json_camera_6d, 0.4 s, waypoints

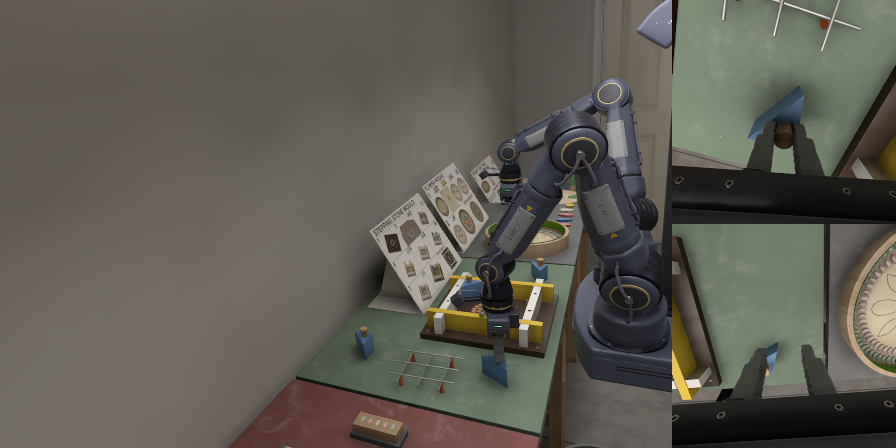R 583 -23 1619, 13 94 30, 48 -33 81, 36. L 377 301 1130, 13 94 30, 26 -33 91, 18. Base. Camera 1564, -13 -94 -30
{"right": {"position": [0.583, -0.023, 1.619], "rotation": [-0.866, -0.038, 0.498, 0.482, -0.329, 0.812], "gripper": 0.036}, "left": {"position": [0.377, 0.301, 1.130], "rotation": [-0.957, 0.044, 0.287, 0.257, -0.330, 0.908], "gripper": 0.018}, "base": [0.000, 0.000, 0.000]}

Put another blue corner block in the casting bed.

{"right": {"position": [0.583, -0.023, 1.619], "rotation": [-0.866, -0.038, 0.498, 0.482, -0.328, 0.813], "gripper": 0.036}, "left": {"position": [0.377, 0.239, 1.123], "rotation": [-0.911, -0.002, 0.413, 0.390, -0.333, 0.858], "gripper": 0.000}, "base": [0.000, 0.000, 0.000]}
